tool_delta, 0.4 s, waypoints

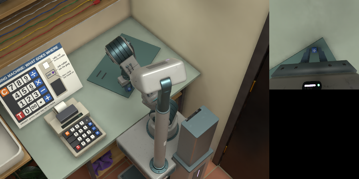R -80 1645 1141, 0 100 0, -83 0 -55, 28. Base. Camera 1674, -2 82 57, 100 3 0

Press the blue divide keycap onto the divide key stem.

R500500500500500501476 B501500500
